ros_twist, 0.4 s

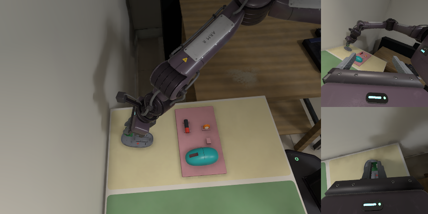R 727 -280 58, 53 -19 -82, -33 -94 0, 16. L 351 132 258, 21 -97 -7, -95 -22 20, 110. Camera 667 124 767, -7 -54 -84, -97 23 -6

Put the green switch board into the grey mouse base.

right_twist: {linear: {x: 0.009, y: 0.026, z: -0.043}, angular: {x: 0.00, y: 0.00, z: 0.00}}
right_gripper: {position: 0.010}
left_twist: {linear: {x: 0.000, y: 0.001, z: 0.000}, angular: {x: 0.00, y: 0.00, z: 0.00}}
left_gripper: {position: 0.110}
